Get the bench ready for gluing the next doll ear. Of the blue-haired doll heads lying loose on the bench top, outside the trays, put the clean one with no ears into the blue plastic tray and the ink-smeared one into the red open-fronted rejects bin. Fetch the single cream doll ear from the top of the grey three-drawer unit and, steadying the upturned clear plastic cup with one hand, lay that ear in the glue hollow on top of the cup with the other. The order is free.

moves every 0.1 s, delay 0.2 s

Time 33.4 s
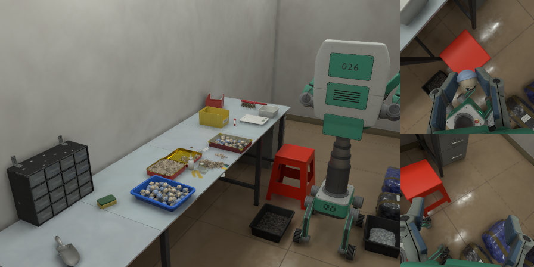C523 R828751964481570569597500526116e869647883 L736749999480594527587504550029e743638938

B572500500
B574500500
B575500499
B575500499
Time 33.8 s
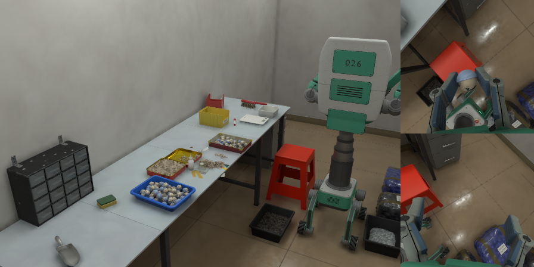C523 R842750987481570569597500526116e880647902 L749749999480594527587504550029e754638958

B577500499
B577500500
B577500500
B578500499
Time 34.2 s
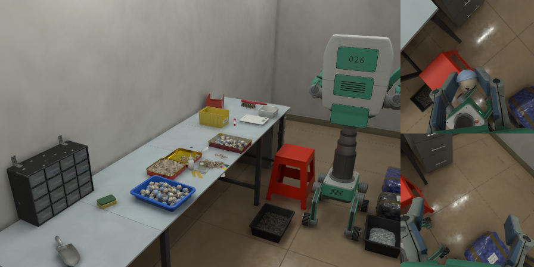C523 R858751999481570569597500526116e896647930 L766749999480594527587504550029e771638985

B578500499
B577500500
B576500500
B576500499
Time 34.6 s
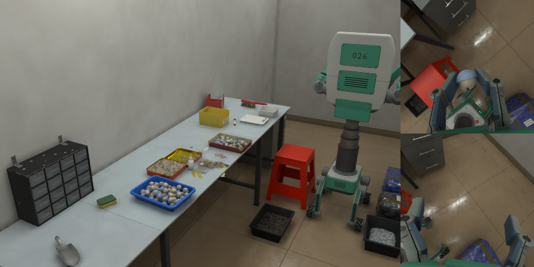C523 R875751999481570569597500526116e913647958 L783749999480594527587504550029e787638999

B574500499
B573500499
B570500500
B568500500
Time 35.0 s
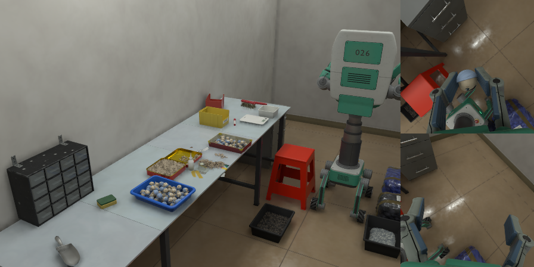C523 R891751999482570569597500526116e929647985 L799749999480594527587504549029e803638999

B566500499
B564500499
B561500500
B558500500
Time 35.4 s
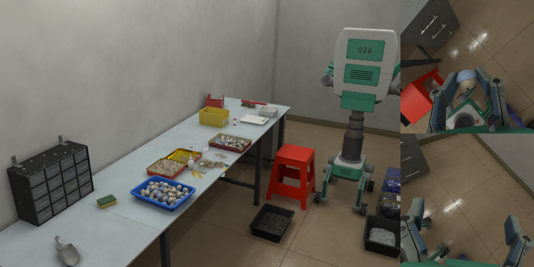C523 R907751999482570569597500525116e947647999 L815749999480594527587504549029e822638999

B555500499
B551500499
B547500500
B543500500
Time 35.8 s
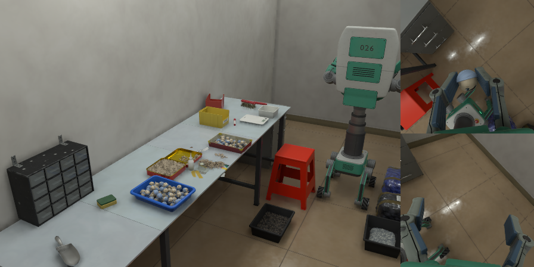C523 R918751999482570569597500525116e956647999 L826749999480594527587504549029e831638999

B541500500
B537500500
B532500500
B527500499
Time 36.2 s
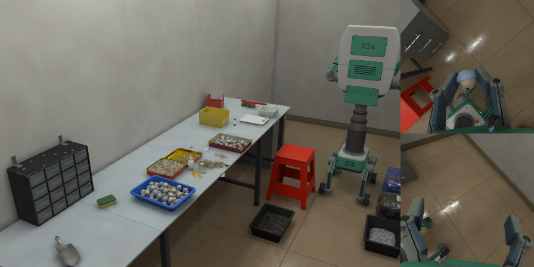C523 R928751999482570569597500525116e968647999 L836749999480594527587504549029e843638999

B523500499
B519500500
B514500500
B510500500
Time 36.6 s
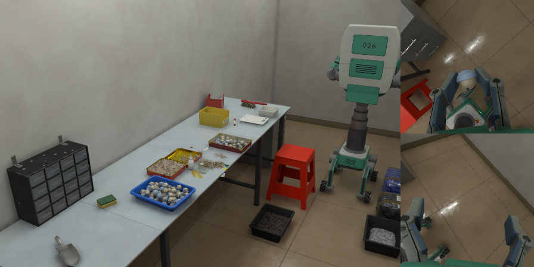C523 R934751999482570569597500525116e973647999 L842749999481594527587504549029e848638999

hold
B503501503
B505506509
B510512519
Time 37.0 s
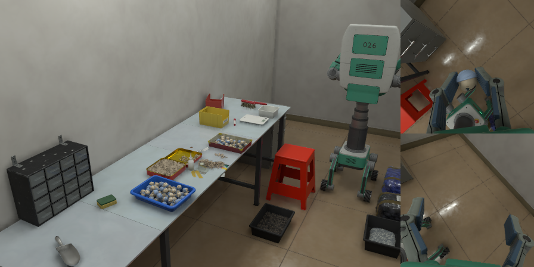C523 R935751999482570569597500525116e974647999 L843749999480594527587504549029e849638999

B516519530
B521526540
B526532549
B530538557
